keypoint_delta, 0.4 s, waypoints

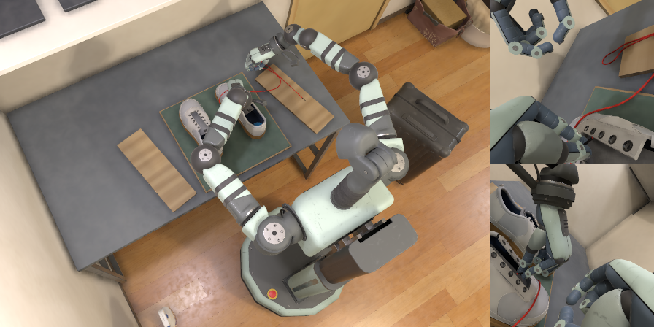R 111 1340 865, -27 95 -12, -92 -30 -27, 0, tips 15 31 90, 16 48 92, 6 36 63, -8 34 56. L 55 1401 791, -4 100 7, 16 7 -99, 0, tips 12 -34 106, 15 -44 106, 5 -37 57, -8 -35 51. Base. Camera 2260, 6 94 35, 100 -6 0

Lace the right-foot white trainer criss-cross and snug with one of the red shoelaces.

R505502499509503503495499498t500492501i499508500m500500500r500500499 L493497496517500505513498513t500489497i501507497m500500500r500500500 B500500500
